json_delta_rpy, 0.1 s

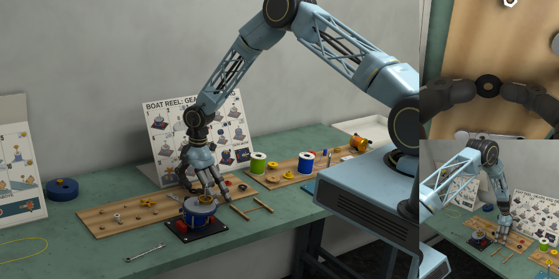R 787 48 3, 0 1 -100, -99 -15 0, 25, tips 0 -26 157, 30 124 157, 0 22 159, -30 124 157. Base. Camera -475 1153 926, 68 -62 -40, -65 -75 7

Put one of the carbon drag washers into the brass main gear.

{"arm": {"position": {"x": 0.1, "y": -0.2, "z": 0.6}, "grip": 0.07, "index": {"index_x": 0.0, "index_y": -2.2, "index_z": 1.2}, "middle": {"middle_x": 0.0, "middle_y": -1.2, "middle_z": -0.3}}}
